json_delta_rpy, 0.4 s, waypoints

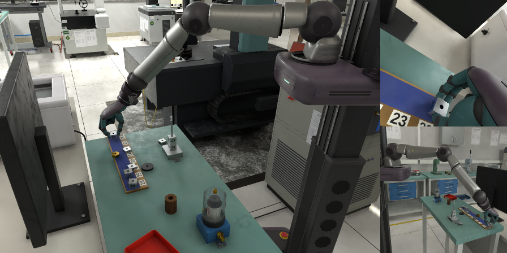R 729 -163 882, 0 0 -100, 97 25 0, 20, tips 15 30 124, 24 64 125, 6 64 125, -10 40 63, -21 39 57. Base. Camera 455 854 1455, -3 -88 -47, -100 3 1

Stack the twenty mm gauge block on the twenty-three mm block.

{"arm": {"position": {"x": -45.8, "y": 20.6, "z": 71.3}, "rotation": {"roll": 0.0, "pitch": 0.0, "yaw": 2.5}, "grip": 0.05, "thumb": {"thumb_x": 1.8, "thumb_y": 24.4, "thumb_z": -8.4}, "index": {"index_x": -2.0, "index_y": -13.1, "index_z": -3.9}, "middle": {"middle_x": -0.7, "middle_y": -13.0, "middle_z": -5.0}, "ring": {"ring_x": 0.1, "ring_y": 0.4, "ring_z": -4.7}, "little": {"little_x": 0.3, "little_y": 0.2, "little_z": -3.7}}, "base": {"forward": -0.2, "left": 0.1, "turn_left": 0.0}}
